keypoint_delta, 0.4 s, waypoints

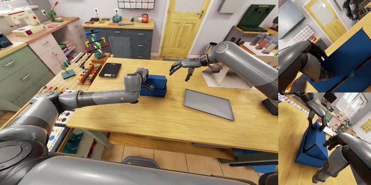R 250 380 452, -18 98 8, -89 -19 42, 88, tips 17 -6 124, 28 99 125, 6 99 125, -17 99 121. L 34 421 463, 11 91 40, -25 41 -87, 38, tips 17 -22 124, 26 -78 125, 6 -76 124, -15 -75 121. Base. Head 7 50. Camera 563, 0 77 64, 100 0 0

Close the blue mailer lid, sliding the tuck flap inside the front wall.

R500500500t500500500i500500500m500500500r500499500 L499521485505490528497498500t501494499i500505500m500503499r500499500 B500500500
